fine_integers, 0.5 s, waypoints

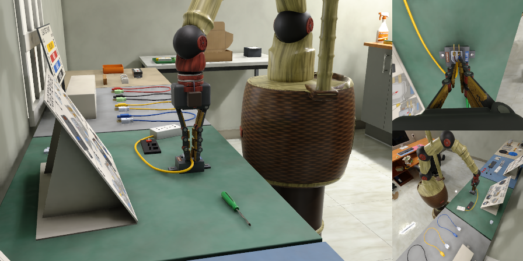R 379 445 56, 0 3 -100, -97 -23 0, 8. Base. Camera 378 1470 419, -1 -96 -29, -100 1 -1
37874,44456,5603,-24450,19324,387,824,0,0,0

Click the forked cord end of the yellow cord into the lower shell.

38063,44553,5660,-24481,19360,249,900,8,26,-2
